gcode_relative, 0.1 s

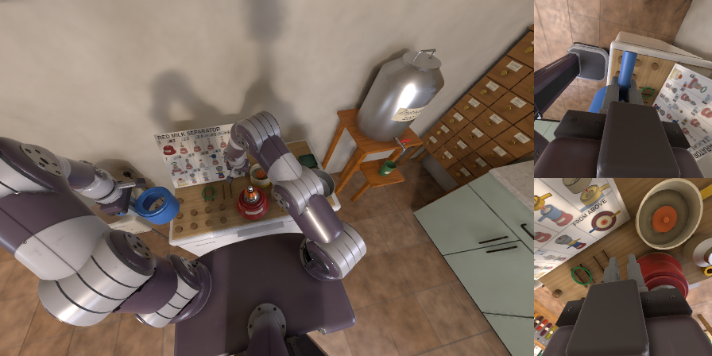R 528 8 151, 23 -2 -97, -34 -94 -6, 19. L 351 390 288, 0 0 -100, 100 1 0, 18. Base. Camera 11 -13 888, 52 -12 -84, -22 -98 0

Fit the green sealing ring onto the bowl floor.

T1 G91 G1 X-2.3 Y22.1 Z-5.2 A-1.2 B-1.7 C2.7 S19.4
T2 G91 G1 X0.0 Y0.0 Z0.0 A0.0 B0.0 C0.0 S0.0
